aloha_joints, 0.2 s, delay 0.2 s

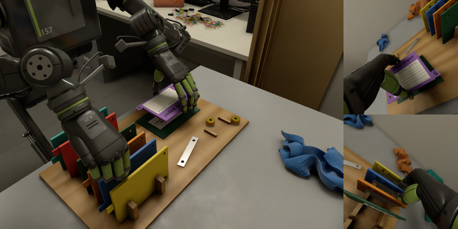R joints 84 46 -80 99 -123 73 -126, 576 -203 910, 0 0 -100, 100 1 0, 7, tips 15 31 124, 15 63 125, 7 44 74, -10 40 66, -22 39 60. L joints 48 26 -49 121 25 -104 57, 466 85 865, 3 -2 -100, -100 3 -3, 96, tips 18 12 123, 22 -104 123, 3 -103 124, -13 -112 119, -28 -110 99. Torso joints 339. Base. Camera 870 -370 1314, -51 58 -64, 75 66 -1
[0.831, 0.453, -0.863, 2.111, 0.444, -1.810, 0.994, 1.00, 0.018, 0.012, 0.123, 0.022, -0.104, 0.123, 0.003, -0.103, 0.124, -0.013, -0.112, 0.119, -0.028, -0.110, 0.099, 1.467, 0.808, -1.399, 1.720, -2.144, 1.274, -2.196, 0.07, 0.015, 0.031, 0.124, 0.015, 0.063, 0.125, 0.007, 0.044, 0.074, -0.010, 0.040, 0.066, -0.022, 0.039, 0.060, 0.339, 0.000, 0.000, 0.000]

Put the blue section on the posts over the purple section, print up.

[0.818, 0.460, -0.867, 2.110, 0.436, -1.795, 0.994, 0.90, 0.018, -0.001, 0.125, 0.022, -0.097, 0.125, 0.003, -0.095, 0.124, -0.012, -0.112, 0.119, -0.028, -0.110, 0.099, 1.463, 0.810, -1.400, 1.721, -2.147, 1.269, -2.196, 0.07, 0.015, 0.030, 0.124, 0.015, 0.063, 0.125, 0.007, 0.044, 0.073, -0.010, 0.040, 0.066, -0.021, 0.039, 0.060, 0.339, 0.000, 0.000, 0.000]
